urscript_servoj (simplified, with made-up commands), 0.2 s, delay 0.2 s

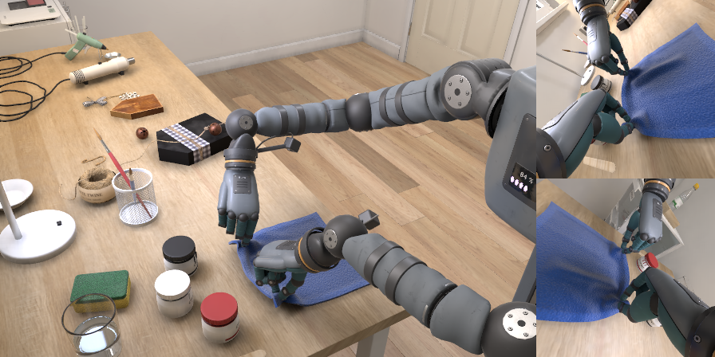R joints 7 58 3 83 94 -79 -80, 404 -366 785, 14 -1 -99, 37 93 5, 0, tips 15 38 124, 17 54 125, 7 45 63, -10 43 56, -22 42 51. L joints 69 -5 -93 77 51 -48 17, 407 -216 785, 15 0 -99, -31 95 -4, 0, tips 15 -39 123, 16 -55 124, 7 -45 63, -10 -43 56, -22 -42 51. Torso joints 665. Camera 704 303 1457, -38 -72 -58, -88 47 0
right: servoj([0.1211, 1.0058, 0.0520, 1.4463, 1.6339, -1.3845, -1.3989])
right: rq_move(255)
right: set_thumb([0.015, 0.038, 0.124])
right: set_index([0.017, 0.054, 0.125])
right: set_middle([0.007, 0.045, 0.063])
right: set_ring([-0.010, 0.043, 0.056])
right: set_little([-0.022, 0.042, 0.051])
left: servoj([1.2076, -0.0919, -1.6245, 1.3426, 0.8869, -0.8313, 0.3043])
left: rq_move(255)
left: set_thumb([0.015, -0.039, 0.123])
left: set_index([0.016, -0.055, 0.124])
left: set_middle([0.007, -0.045, 0.063])
left: set_ring([-0.010, -0.043, 0.056])
left: set_little([-0.022, -0.042, 0.051])
set_torso([0.665])

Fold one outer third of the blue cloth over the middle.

right: servoj([-0.3456, 0.9015, 0.4710, 1.7071, 1.6946, -1.2131, -1.6013])
right: set_thumb([0.016, 0.047, 0.120])
right: set_index([0.018, 0.047, 0.121])
right: set_little([-0.021, 0.042, 0.051])
left: servoj([1.0512, -0.0557, -1.6298, 1.6350, 0.3306, -1.0410, 0.5182])
left: set_thumb([0.016, -0.046, 0.121])
left: set_index([0.017, -0.047, 0.121])
left: set_ring([-0.010, -0.043, 0.055])
